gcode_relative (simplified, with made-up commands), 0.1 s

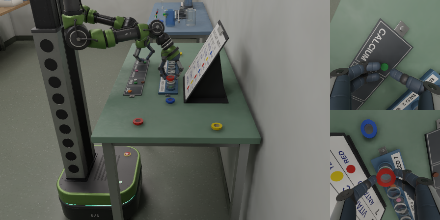R 457 -116 78, 1 0 -100, -96 28 0, 34, tips 0 -25 145, 12 26 146, -12 26 147. L 289 258 21, 5 3 -100, 85 53 6, 18, tips 0 18 130, 12 -17 131, -12 -17 130. Base. Camera 500 -1462 655, -5 87 -49, 100 4 -2

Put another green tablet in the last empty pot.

T1 G91 G1 X0.2 Y0.1 Z-2.5 A-0.1 B0.2 C0.0 S19.6
T2 G91 G1 X0.3 Y0.1 Z-2.1 A0.0 B0.0 C0.0 S17.7
